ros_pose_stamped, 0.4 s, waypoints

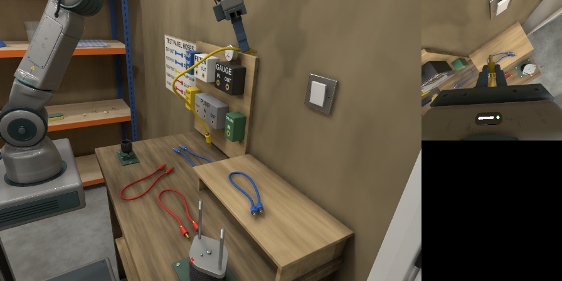R 581 -289 493, 32 -20 -93, -51 -86 2, 15. Camera 127 -888 582, 47 77 -43, 86 -51 5
pose: {position: {x: 0.5810, y: -0.2893, z: 0.4934}, orientation: {x: 0.947, y: -0.258, z: 0.183, w: 0.058}}
gripper: {position: 0.0154}

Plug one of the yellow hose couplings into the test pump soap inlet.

pose: {position: {x: 0.5801, y: -0.2897, z: 0.4934}, orientation: {x: 0.947, y: -0.258, z: 0.182, w: 0.058}}
gripper: {position: 0.0000}
